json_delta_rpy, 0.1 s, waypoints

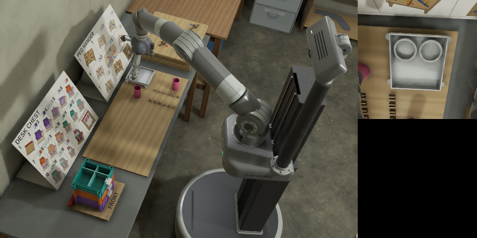R 554 -472 108, 0 0 -100, -26 -96 0, 152, tips 0 -93 176, 30 92 178, 0 90 178, -30 91 178. Base. Camera 458 1107 1608, -6 -63 -77, -100 -3 9

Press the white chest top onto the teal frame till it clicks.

{"arm": {"position": {"x": 0.1, "y": -0.1, "z": -3.2}, "thumb": {"thumb_x": 0.0, "thumb_y": 4.0, "thumb_z": 0.0}, "index": {"index_x": 0.0, "index_y": -5.0, "index_z": 0.0}, "middle": {"middle_x": 0.0, "middle_y": -4.0, "middle_z": 0.0}, "ring": {"ring_x": 0.0, "ring_y": -5.0, "ring_z": 0.0}}}
